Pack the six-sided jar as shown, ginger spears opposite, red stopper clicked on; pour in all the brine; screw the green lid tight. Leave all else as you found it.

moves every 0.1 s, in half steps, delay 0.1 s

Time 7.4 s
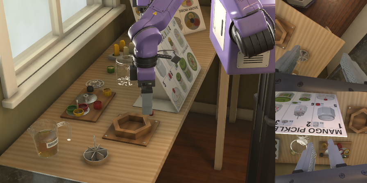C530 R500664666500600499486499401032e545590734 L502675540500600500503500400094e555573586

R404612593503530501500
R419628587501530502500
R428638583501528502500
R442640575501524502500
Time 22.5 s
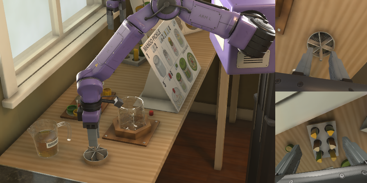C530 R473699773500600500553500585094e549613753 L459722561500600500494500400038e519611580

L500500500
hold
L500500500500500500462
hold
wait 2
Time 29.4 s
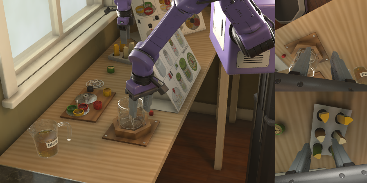C530 R483713757501600507523493597048e554613756 L499700566493599516409501458046e553585531

L536502382508606503500e590596356
Re495494496 L530502398505576502500
L524502420503546501500
L514502450
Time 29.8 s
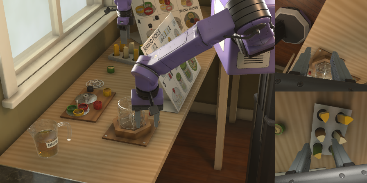C530 R483713757501600507523493597048e553612755 L504701550500598522400499506046e567598512

L507500474
hold
L501498497499500498500
hold
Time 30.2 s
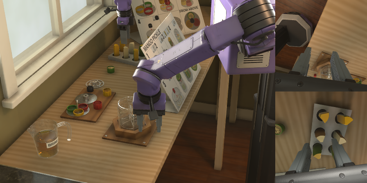C530 R483713757501600507523493597048e553612755 L505701546501598521400499509046e569599510

hold
L500500500
R502508499
R503522496500498500500
R503538496
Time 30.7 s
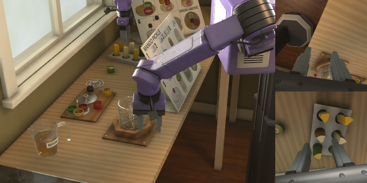C530 R483714757501600507523493597048e553613755 L505701546502598521400500509046e568599511

R501550497
R502554499499498498500
R500550500
R500538500
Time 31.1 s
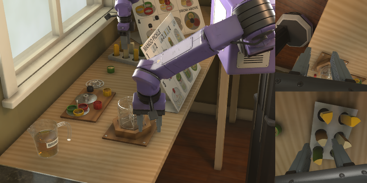C530 R484722757502600507522493597048e550616755 L505701546502598521400500509046e568599511

hold
R500508500501500502500
R500502500
hold
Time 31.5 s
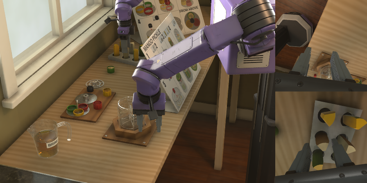C530 R484724757501600507521493597048e549617755 L505701546502598521400500509046e568599511

hold
R500500500500500500476
hold
hold
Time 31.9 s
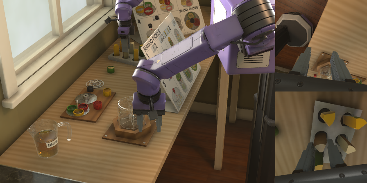C530 R484725757501600507522493597028e549617755 L505701546502598521400500509046e568599511

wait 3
R500478500
R500454496
R494428476500496500500
R492414450500492500500
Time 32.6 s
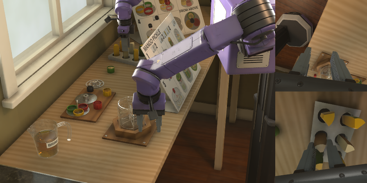C530 R483721757501600507521493597028e551615755 L505701546502598521400500509046e568599511

R482418410500484500500
R478430376499476503500
R478444349499466503500
R481452338497456504500
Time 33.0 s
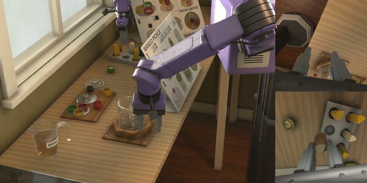C530 R481708743499600507513493599028e550608751 L505701546502598521400500509046e568599511

R487458333497450504500e465460455
R494462332496448505500e464462453
R496464328496446505500
R496466328496446505500
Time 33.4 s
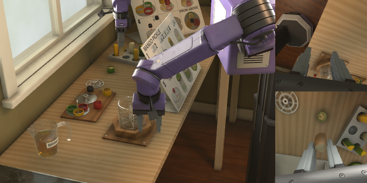C530 R479702717495600506487494599028e544601744 L505701546502598521400500509046e568599511

R495466327495446503500
R495466327493448504500
R494464327493448504500
R494464327493448504500
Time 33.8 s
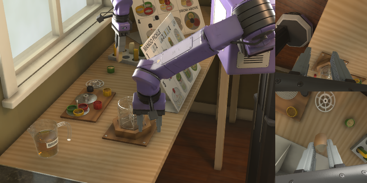C530 R478696690492600502459495591028e537598734 L505701546502598521400500509046e568599511

R495464327493446504500
R497464326492446502500e449492411
R501466324492446502500
R505470324492446502500
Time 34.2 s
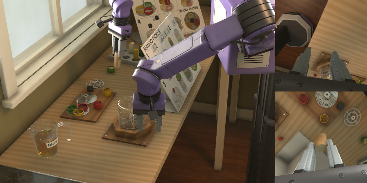C530 R478691664491600497435496576028e529596721 L505701546502598521400500509046e568599511

R511478323492446502500
R517486324492444502500
R526496324491448500500
R532506328493452499500
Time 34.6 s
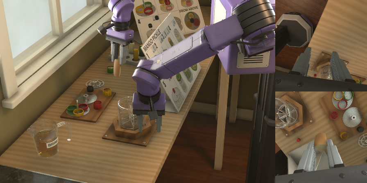C530 R480687637492599492416498554028e522598705 L505701546502598521400500509046e568599511

R537518334493462499500e474532385
R537524346494472501500
R533526368496482500500
R525522397
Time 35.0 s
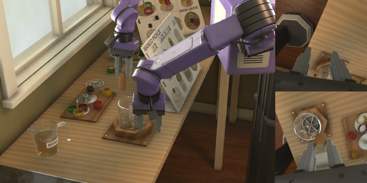C530 R485690611495599488407499536028e519603687 L505701546502598521400500509046e568599511

R518516434
hold
hold
R499500498498500501500
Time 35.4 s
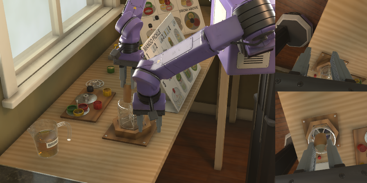C530 R488692601495599487406500533028e518606680 L505701546502598521400500509046e568599511

hold
hold
R499518498
R501538497498502501500
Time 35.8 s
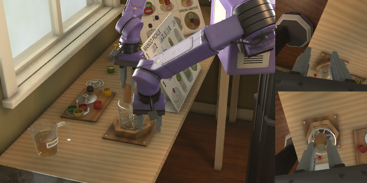C530 R488692600495599487406500533028e518606680 L505701546502598521400500509046e568599511

R501568497
R499590498
R500602500
R498602501
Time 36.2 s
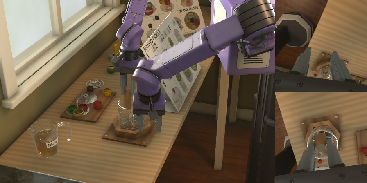C530 R488703600495599486406500534028e516613678 L505701546501598521400500509046e569599511

R500588500e491544478
R500572500
R500556500
R501544502
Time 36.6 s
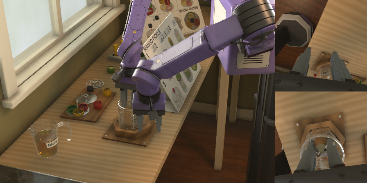C530 R488717600495599486406500534028e515619675 L505701546502598521400500509046e568599511

R501528502
hold
R500506500
hold
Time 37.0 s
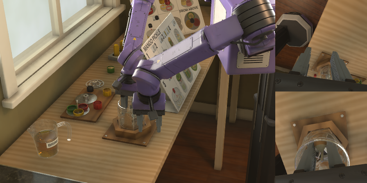C530 R488721600495599486406500534028e514622675 L505701546502598521400500509046e568599511

hold
hold
R501500502500500500510
R501500502500500500504
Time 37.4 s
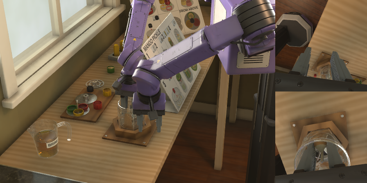C530 R488721600494599486406500534028e514622675 L505701546502598521400500509046e568599511

hold
hold
R501492502
R504478507
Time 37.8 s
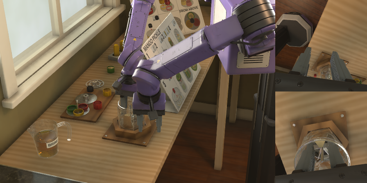C530 R488721600494599486406500534032e514622675 L505701546502598521400500509046e568599511

R508462516
R511450526
R512438528
R508422520
